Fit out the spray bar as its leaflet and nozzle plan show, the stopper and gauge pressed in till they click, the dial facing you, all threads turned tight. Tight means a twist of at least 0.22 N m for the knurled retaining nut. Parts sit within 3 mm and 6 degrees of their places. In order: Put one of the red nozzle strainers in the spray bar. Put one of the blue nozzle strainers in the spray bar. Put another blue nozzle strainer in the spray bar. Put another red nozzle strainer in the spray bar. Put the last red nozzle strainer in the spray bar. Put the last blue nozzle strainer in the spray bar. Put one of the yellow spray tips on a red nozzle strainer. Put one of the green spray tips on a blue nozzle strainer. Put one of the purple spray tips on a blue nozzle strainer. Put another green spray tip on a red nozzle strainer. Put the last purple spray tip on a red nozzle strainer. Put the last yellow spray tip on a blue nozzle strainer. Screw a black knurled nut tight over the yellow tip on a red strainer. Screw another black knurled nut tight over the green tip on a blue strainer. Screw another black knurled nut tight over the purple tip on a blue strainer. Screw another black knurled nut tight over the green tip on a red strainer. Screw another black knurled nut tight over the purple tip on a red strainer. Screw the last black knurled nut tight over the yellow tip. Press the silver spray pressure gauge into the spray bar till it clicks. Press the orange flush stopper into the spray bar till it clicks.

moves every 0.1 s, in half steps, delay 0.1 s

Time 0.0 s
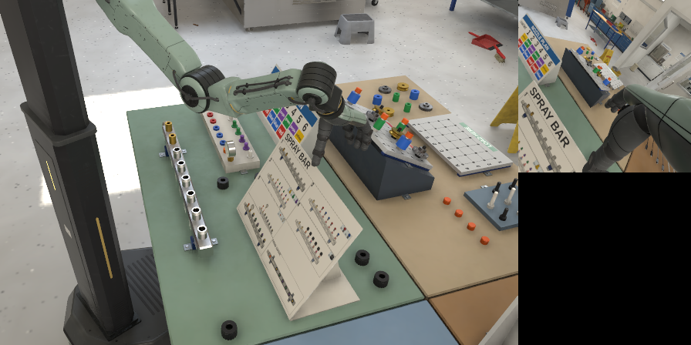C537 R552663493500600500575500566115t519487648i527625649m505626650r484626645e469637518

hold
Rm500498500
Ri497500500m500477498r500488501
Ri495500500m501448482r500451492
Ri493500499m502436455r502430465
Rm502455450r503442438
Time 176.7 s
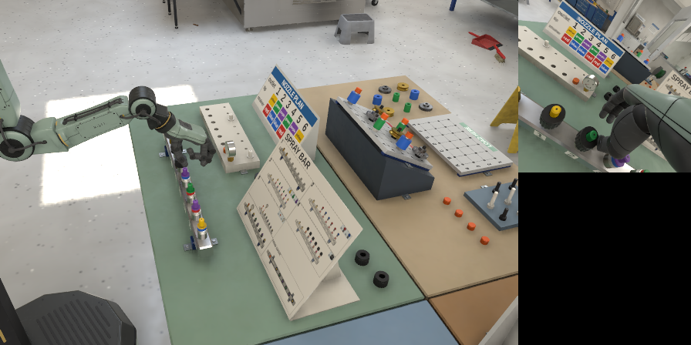C537 R453711542500600500595500531038t513532647i531589650m508589650r487548580e345672511

R467502521t504489502
R470500509t508494501
R475500498t508498501
Rt505503500
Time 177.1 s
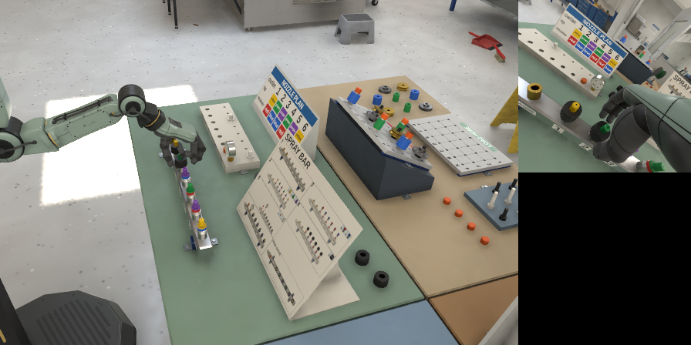C537 R446711545500600500595500531050t516519649i531589650m508589650r487548580e338673510

Rt503504500
Rt501504500
hold
R500500500500486500500
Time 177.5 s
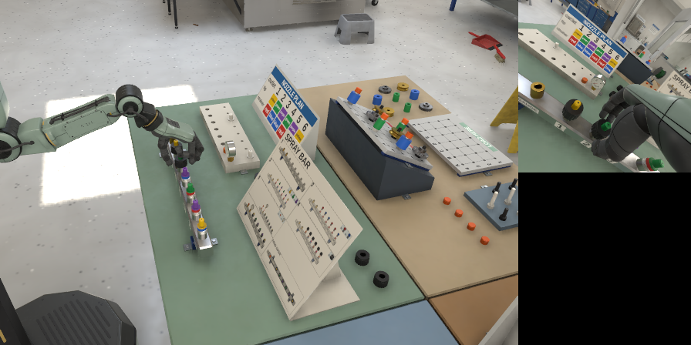C537 R446711545500600500595500531047t519523649i531589650m508589650r487548580e337673509

R498500499500462500500
R501500498500446500500
R503500499500440500500
R502500501499438502500
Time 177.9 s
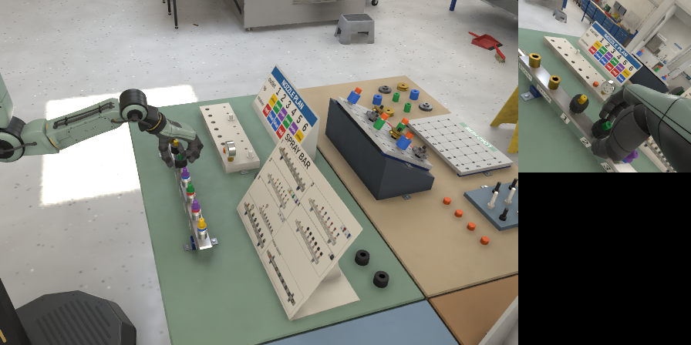C537 R445711545501600500581500558046t520523649i531589650m508589650r487548580e340673510

R500500500501434503500t500503500i500498500m500497500
R500500500501428503500t500505500i500496500m500495500
R501498498500424500500t500505500i500496500m500495500
R501498498500430500500t500505500i500496500m500495500
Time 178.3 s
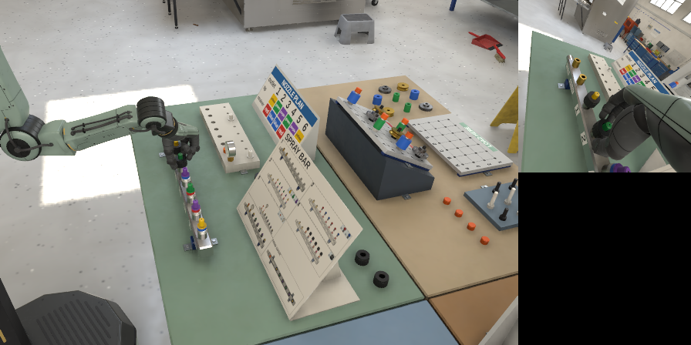C537 R445711545500600500541500591040t520527649i531586650m508585650r487548580e352672510

R500500500501440503500t500505500i500496500m500495500
R500500500501464503500t500505500i500496500m500499500
R500498500499488502500t500501500i500496500m500501500
Rt500506499i499498500m500496499
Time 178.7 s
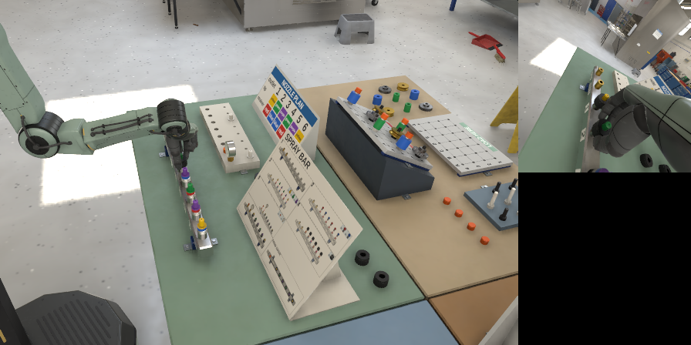C537 R446711545500600500505500600032t520531649i531582650m508582650r487548580e364669510

Rt501518495i499492498m500489497r500500497
R500500500t502525493i499489497m500487496r500500496
R500500500500506500500t502523493
R500500500500528500500t502525492i498489497m499487495r500500497
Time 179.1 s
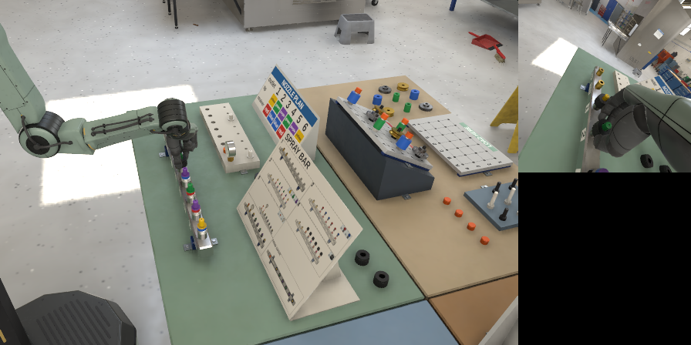C537 R446711545500600500505500600029t520533649i531581650m508581650r487548577e365669510

R500500500500554500500i498488497m499486495r500500497
R500500500500568500500t502527492r500500497
R500500500498574499500t502529490i498486496m500485494r500501497
R500500500498574499500t503533488i498484495m500483493r500501497
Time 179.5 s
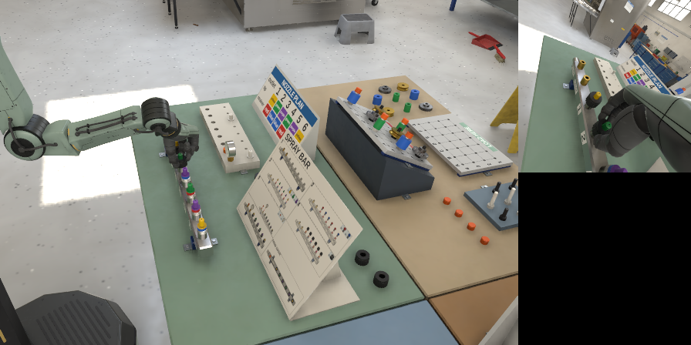C537 R445711545499600500546500589028t520533649i531580650m508581650r487549573e355671510

R500500500501570498500r500501497
R500498500501556498500r500501497
R500498500499530497500
hold
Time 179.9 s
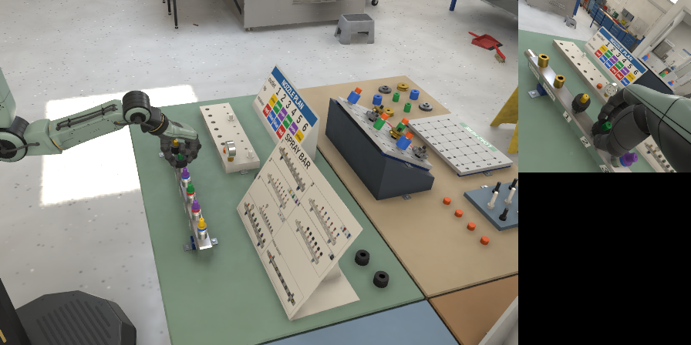C537 R445711545500600500581500559028t520533649i531580650m509580650r487550569e342672510

R501498498500500500500r500502499
hold
hold
R501498498500524500500
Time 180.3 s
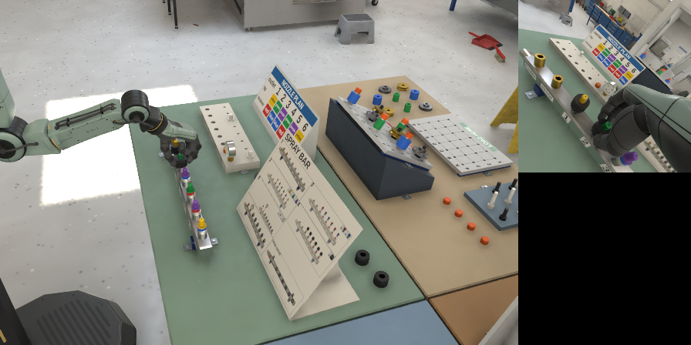C537 R445711545500600500582500558028t520533649i532580650m509580650r487552568e341672510

R501500498500550500500
R501500498500558500500
R501498498500558500500
R501498498498558499500
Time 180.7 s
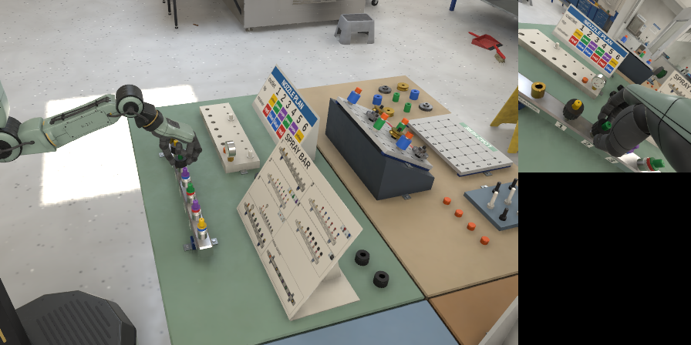C537 R445711545499600500597500526028t520533649i532580650m509580650r487552568e337673509

R501500498498558499500
R501500498500560500500
R502498496500558500500
R502498496500536500500
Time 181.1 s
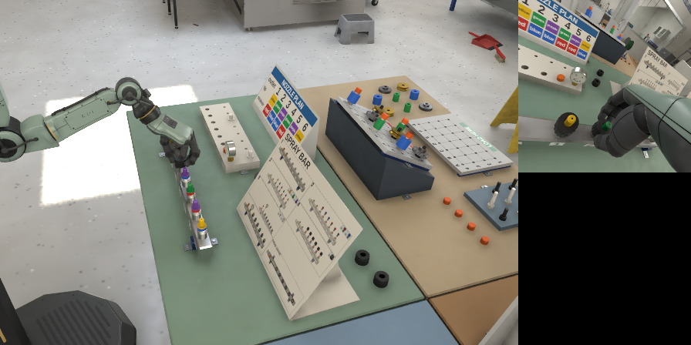C537 R445711545500600501598500482028t519533649i532580649m509581650r487552568e338673510

hold
Rt507534488
hold
R500498494499508502500
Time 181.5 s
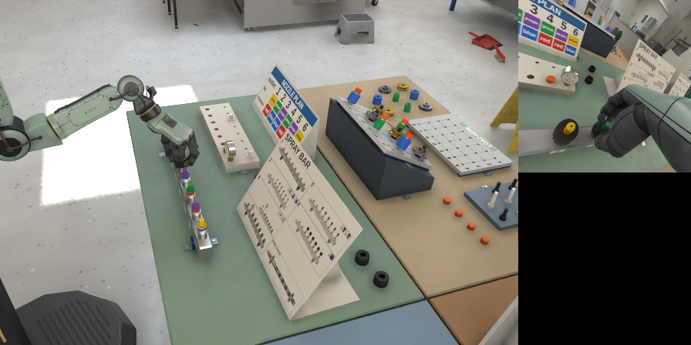C537 R445711545500600501596500472028t517533649i532579649m509581650r487552568e340673511

R500498496499532502500
R500500496499556502500
R500500496499574502500t508534488
R500498496497582501500
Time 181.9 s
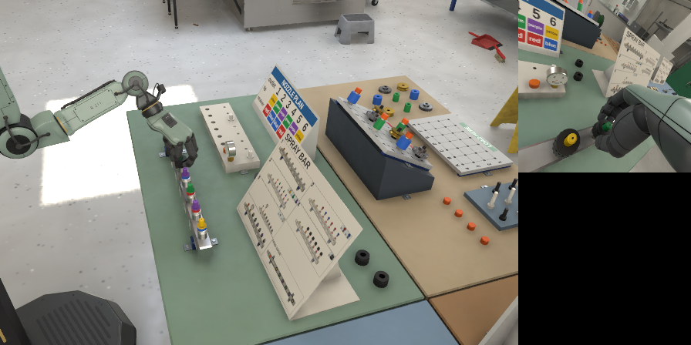C537 R446711546500600501584500446028t516533648i532579649m509581650r487552568e344672513

R499498493497580501500t512534488m498481493
R497498492499574502500
R495498491498554504500t518535487i496488496
R494498493498526504500
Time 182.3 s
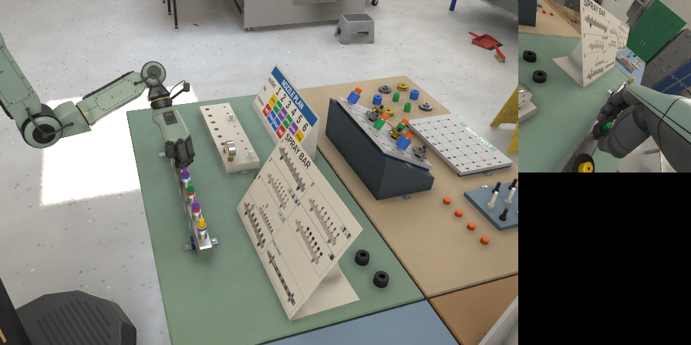C537 R446711546501600500544500410027t511533648i532577649m509581650r487552568e356670522

R498498495t520535487i496487496
hold
Rt517534488m498483493
Rt510517496i498494498m499492497
Rt499500500i500499500m501500500
R498496495t500499500i500501500m501501500
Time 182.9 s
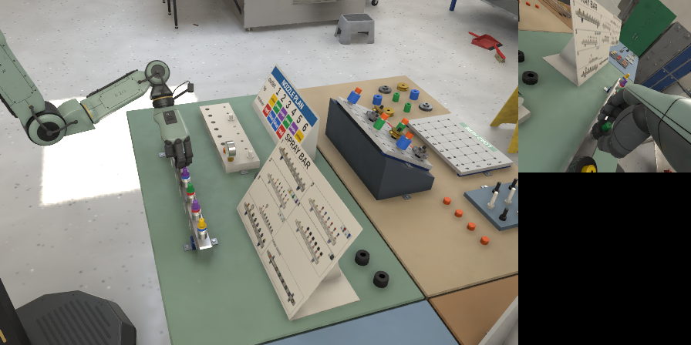C537 R446711546501600500540499408027t511533648i532578649m508580650r487552568e359669524

R497496497501504503500
Rt501501500i500501500m500502500
Rt501500500i500501500m500502500
Rt502496500i500505500m500505500r500499501
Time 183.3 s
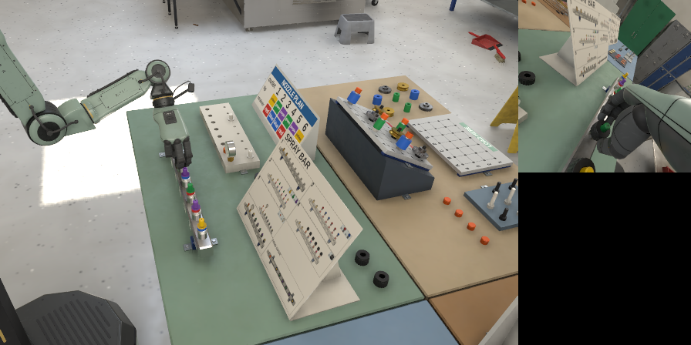C537 R445711545500600500538500407032t510530648i532580649m509581650r487552568e360669524

Rt506494500i499509500m500505500r500498505
Rt508496500i499507500m499503500r500497508
R500498500t506500500i499501500m499500500r500497508
R500488500t503499500i499502500m500502500r500499506
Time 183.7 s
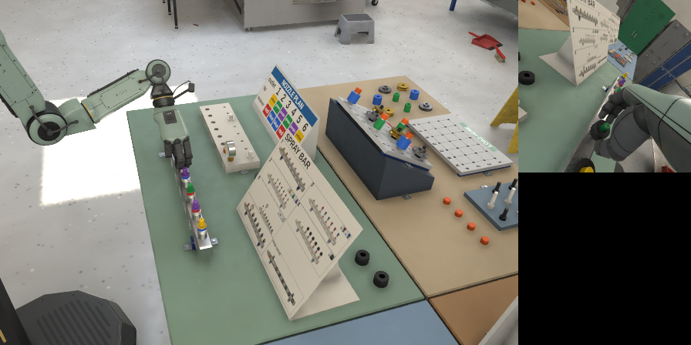C537 R445711545500600500538500407043t516525648i531588650m509586650r487550572e360669524

R500474500t501495500i500505500m500506499r500500504
R507468503500494500500m500506499
R519472506500488500500m500504500
R532474511500480500500r500500501
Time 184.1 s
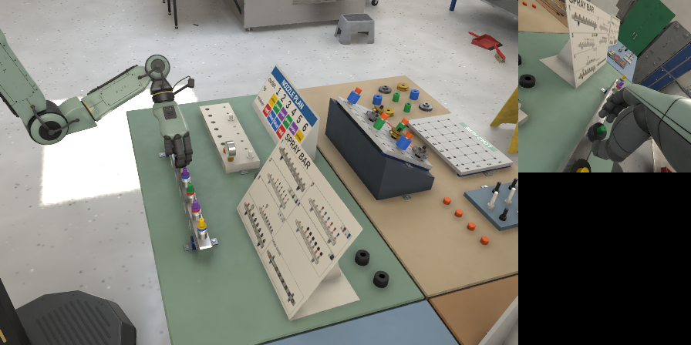C537 R446706545500600500539500408051t519521648i531592650m508591649r487549579e361669525

R546472515500470500500
R553472518498466499500
R555474519498464499500
R552480515500464500500
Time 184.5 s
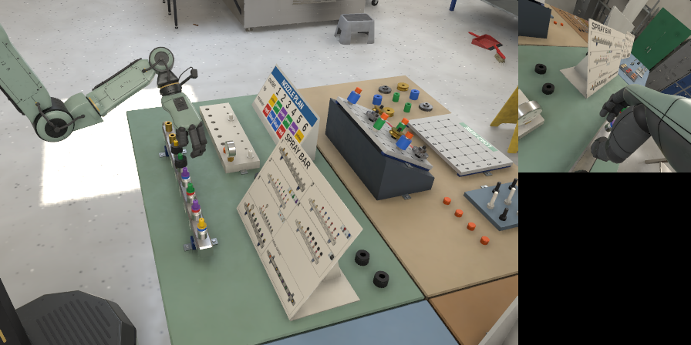C537 R455700548500600499557500418053t519520648i531593650m508593650r487549580e365667527

R551484513501464498500
R547490511501462498500
R546496510501462498500
R542504509501464498500
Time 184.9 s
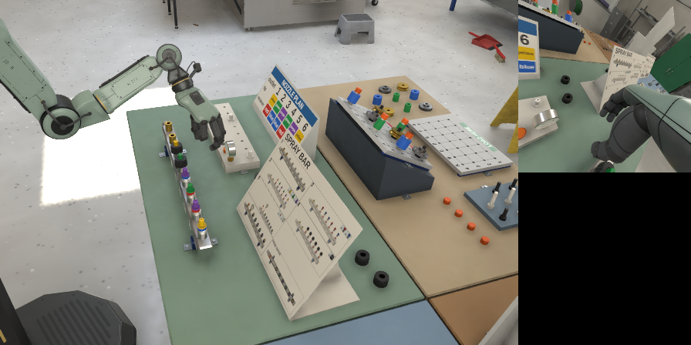C537 R467696551499600499578500437053t519520648i531593650m508593650r487549580e369666527

R541510506501464498500
R539514505501462498500
R538518503501462498500
R537520500501464498500
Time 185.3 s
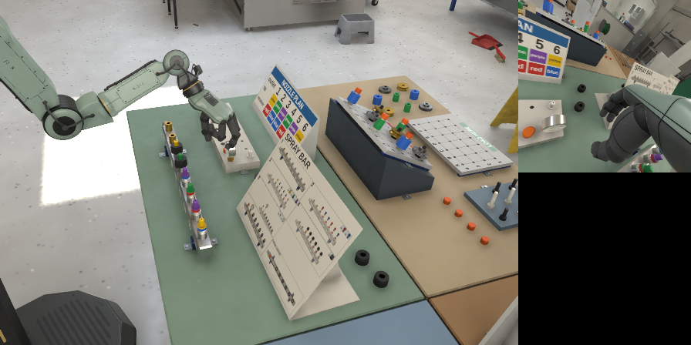C537 R476698553500600499592500462053t519520648i531593650m508593650r487549580e372665526

R536522502503464499500
R538524503503464499500
R539524501501464498500
R539524501501462498500
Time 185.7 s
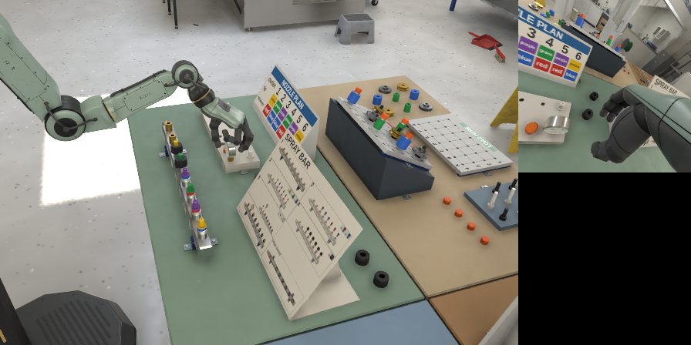C537 R484703554500600499599500489053t519520648i531593650m508593650r487549580e375664523

R539526501503462499500
R539526501503464499500
R539528501503464499500
R539528501502464501500
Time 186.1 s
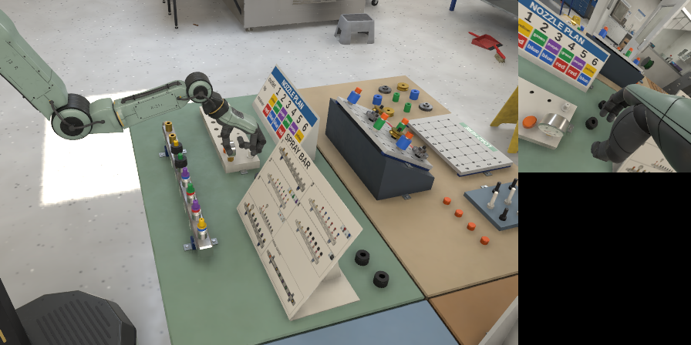C537 R493708554500600499598500518053t519520648i531593650m508593650r487549580e382661522

R539530499502464501500
R539534501500464500500
R537538500501466498500
R530538502503472499500
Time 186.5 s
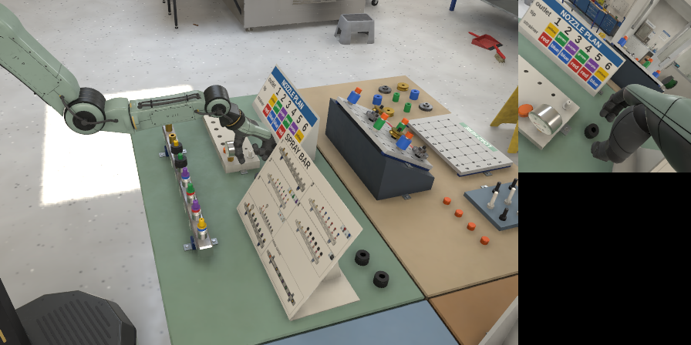C537 R502715554500600499590501544053t519520648i531593650m508593650r487549580e393655520

R520536500502482501500
R509528499502490501500
R502518501
R499508502501500498500
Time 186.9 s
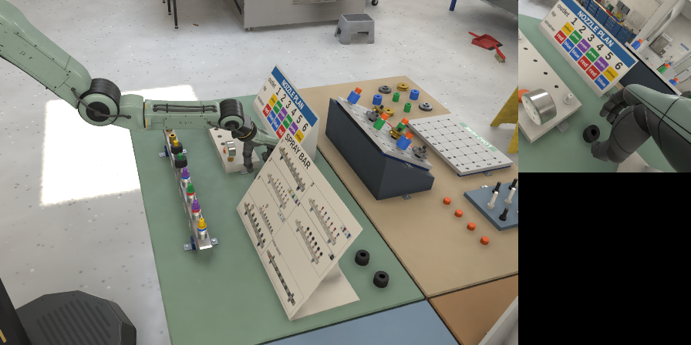C537 R507722554499600500582501558053t519520648i531593650m508593650r487549580e402649519

R499502502
hold
hold
hold
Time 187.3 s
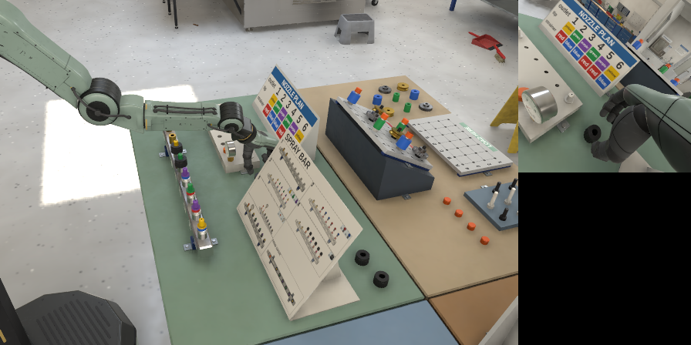C537 R507723555500600500582500558053t519520648i531593650m508593650r487549580e402649520

R499514502
R501530503
R501540503
R502542501t501502500i499499500m500498500
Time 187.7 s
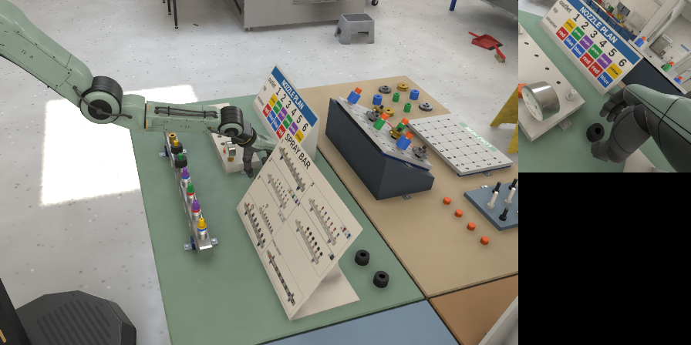C537 R507728555500600500582500558053t519520648i531593650m508593650r487549580e403648520

R500536500t501505500i499496500m500495500
R500522500m500495500
R498510499t500504500i500496500m500495500
Rt500503500i500496500m500495500
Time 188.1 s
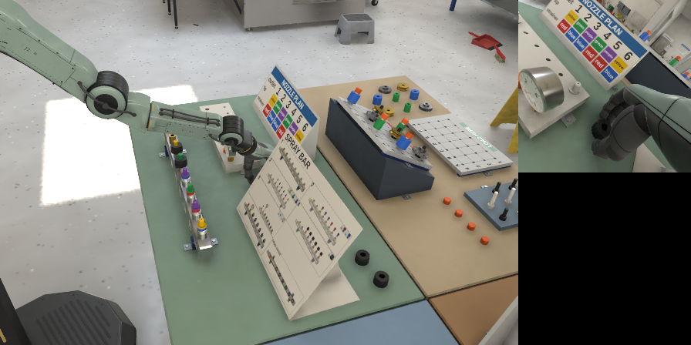C537 R507734555500600500582500558045t520524648i530589650m508588650r487549580e407644520

Rt500503500i500496500m500495500
Rt500503500i500496500m500495500
Rt500504500i500497500m500495500
Ri500497500m500495500
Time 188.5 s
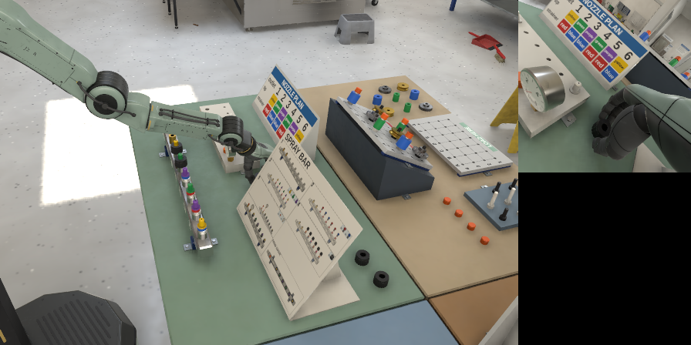C537 R507734555500600500582500558036t520528649i530584650m508582650r487549580e407644520

Rt500504500i500497500m500495500
Rt500499500i500497501m500501500
Ri500497501m500501500
Ri500495500
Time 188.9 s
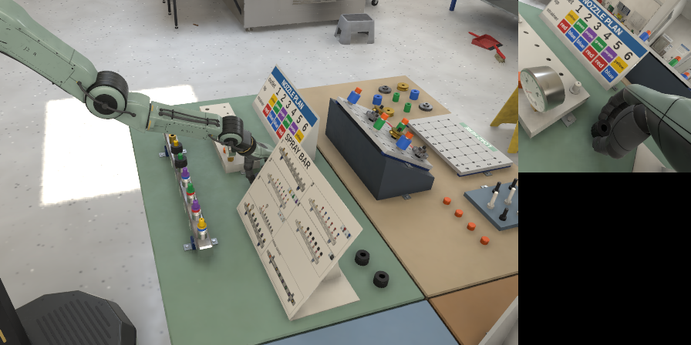C537 R507734555500600500582500558033t520528649i530581650m508580650r487549580e407644520

Rt500506499i500497499m500497499
Rt501516497i499494498m499492497r500500497
Rt501517496i499494498r500500496
Rt501516497i499492498m500493498
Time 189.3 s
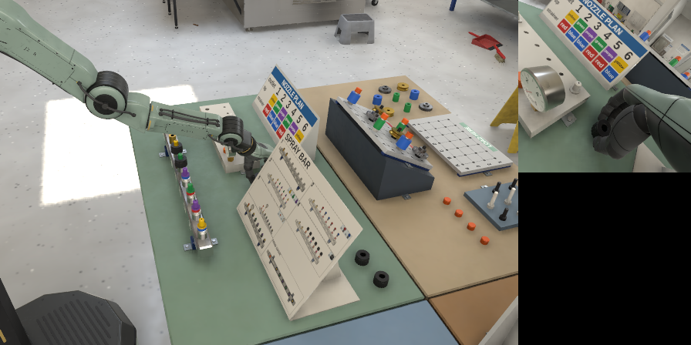C537 R507734555500600500582500558030t520530648i530579650m508578649r487549578e407644520

Rt501518495i499491497m500491497r500500497
Rt502521494i499489496m500490496r500500497
Ri499489497r500500497
Rr500501497
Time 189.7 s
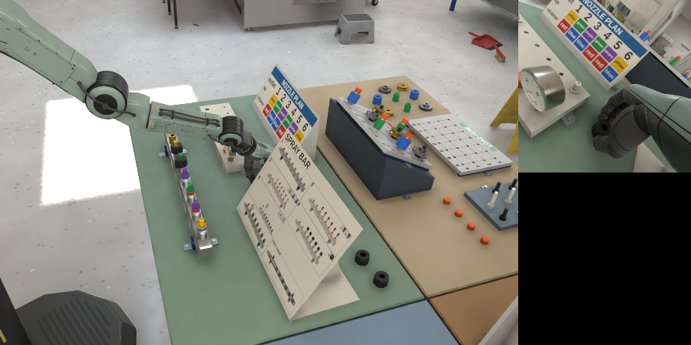C537 R507734555500600500582500558028t520531648i531579649m508578649r487549574e407644520

R500498500r500501497
R500488500
R498476499r500501497
R492462492
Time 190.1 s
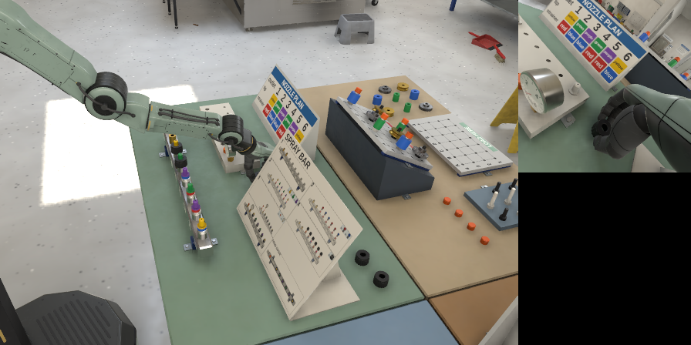C537 R507733555500600500582500558028t520531648i531579650m508578649r487550571e406645520

R485452485499498502500t502522494r500501498
R471450475499496502500t502525493i498487496m499488495r500501498
R461452464499496502500t503528492i498486496m499487495
R453456457501496503500t503530490i497485495m499486494
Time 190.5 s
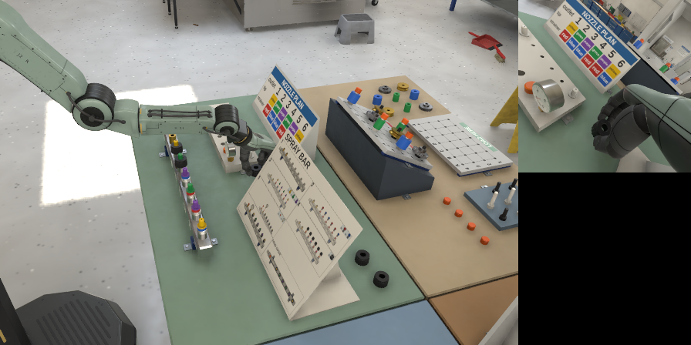C537 R503722551500600500581500559028t520531648i531579650m508578649r487551568e398652518

R449454451501494503500
R442452446498492504500
R441452443498492504500
R440454442500494504500
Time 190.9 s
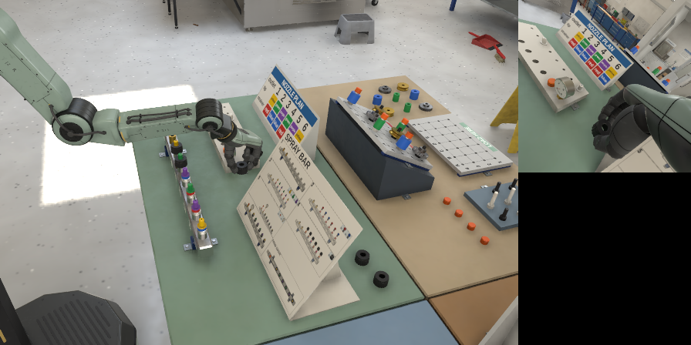C537 R491712539499600499578501563028t520532648i530579650m507578649r487551567e386660512

R440454442500494506500
R444456442500494506500
R449460446500494506500
R455466453500494506500
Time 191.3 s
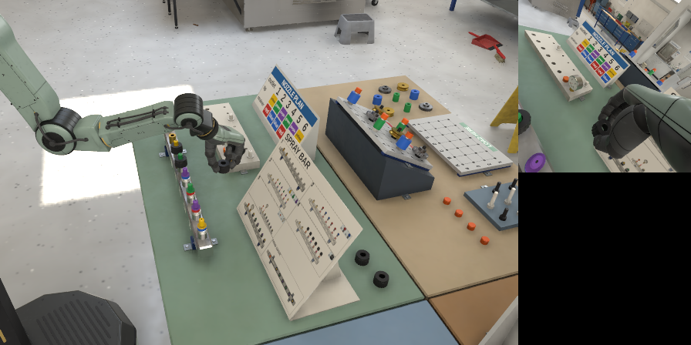C537 R478702527498600500575502566028t520532648i530579650m507578649r487551567e377664508

R468474467
R480484481
R490494492t502528491
R499500497499498502500t501521494i499488497m501490496r500501500
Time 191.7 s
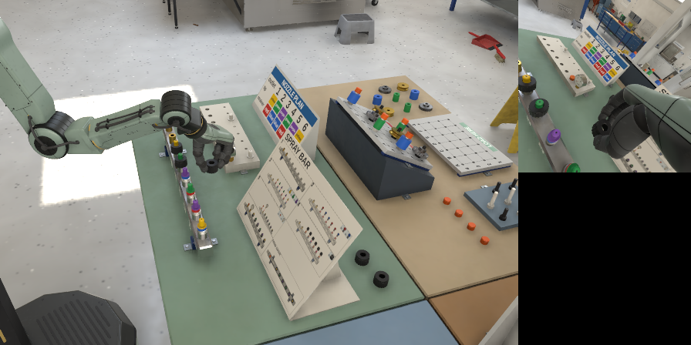C537 R472697520496600499574503567028t520532648i530579650m507578649r487551567e374666505

Rt501520495i499489497
hold
B501500502
B509500511
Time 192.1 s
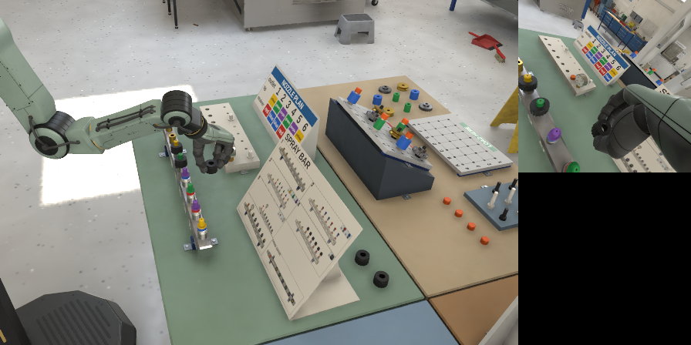C537 R472697520495600499573504568028t519531648i531579650m508578649r487552567e374665505

B522500525
R503502508 B534501539
Rt502522494 B541502549
B544502552
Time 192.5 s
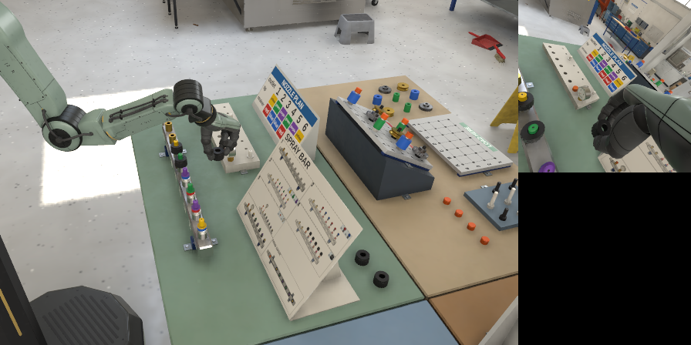C537 R475696535496600500569503573028t519531649i531579650m508578649r487552567e380665514

Rt502521494m499490497 B543502549
B536502542
B526501530
B513501513
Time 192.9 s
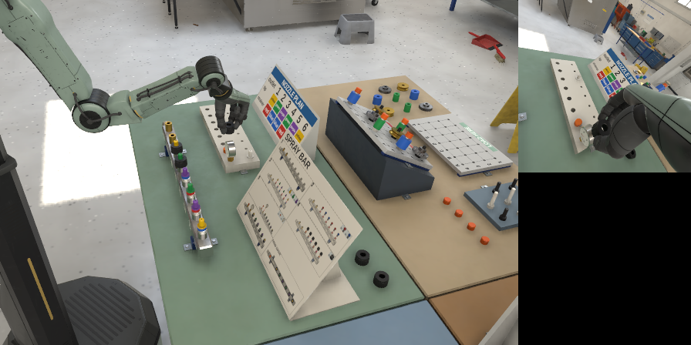C537 R481697575495600498556505583028t519531648i531579650m508578650r487552567e390665536

R499498493t502522494m500490496
Rt502521494
hold
hold
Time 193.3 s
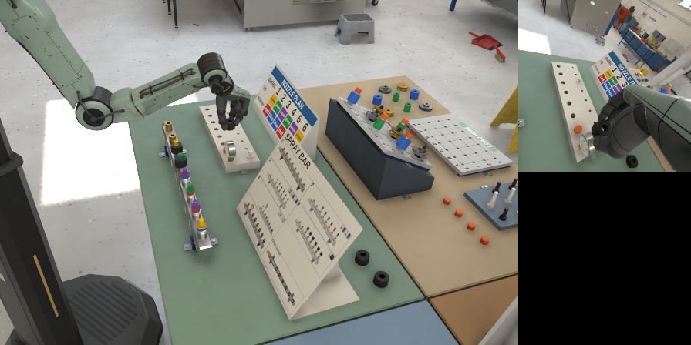C537 R482697577495600498555504584028t519531648i531579650m508578650r487552567e391665540

hold
R493500491
R482496471
R470492448501502498500
